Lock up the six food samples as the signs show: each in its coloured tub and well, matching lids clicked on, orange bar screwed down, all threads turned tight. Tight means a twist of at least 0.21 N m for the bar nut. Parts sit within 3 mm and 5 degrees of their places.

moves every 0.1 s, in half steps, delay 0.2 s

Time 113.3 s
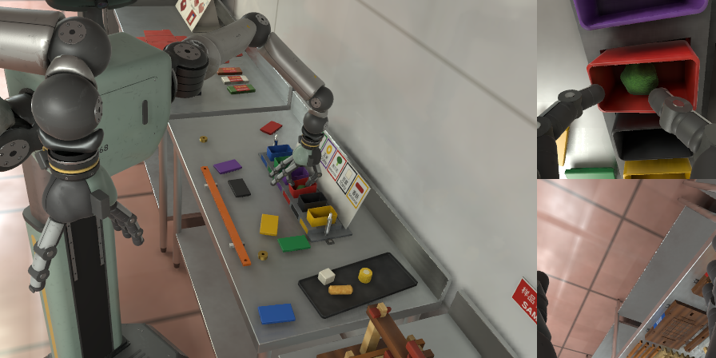C536 R448640387500600501563500578126t500425645i523574647m500574647r477574647e377573412 L547758603498600499597503524042t500531645i523403633m500470647r477402633e496642632

L475514487i500497498
L491532495r500499499
L497534500500500500500i500499499r500499499
L497526500
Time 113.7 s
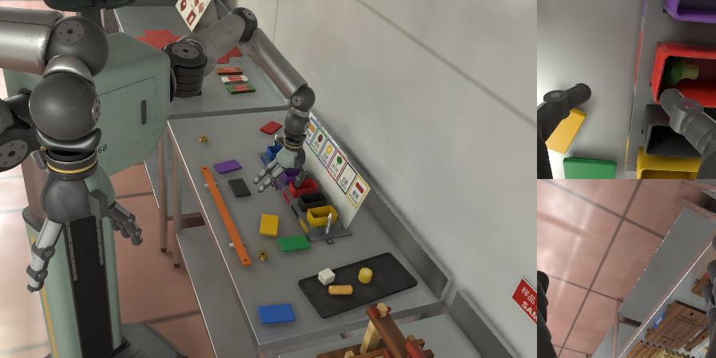C536 R448640387500600501563500578126t500425645i523574647m500574647r477574647e377573412 L541760599500600500593500535058t500538645i523398629m500462647r477398630e494642632

L496516502
Lt500501500
Li500498498
hold
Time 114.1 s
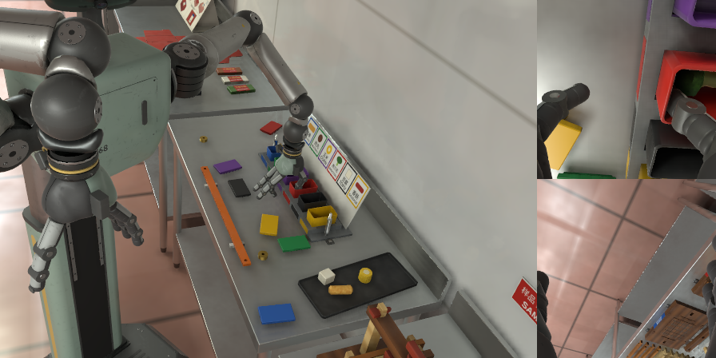C536 R448640387500600501563500578126t500425645i523574647m500574647r477574647e377573412 L541765599500600500593500536060t500540645i523401633m500462647r477398629e496643632

L498498499
L500502497i500498498
L500506497
L502504501i500495495
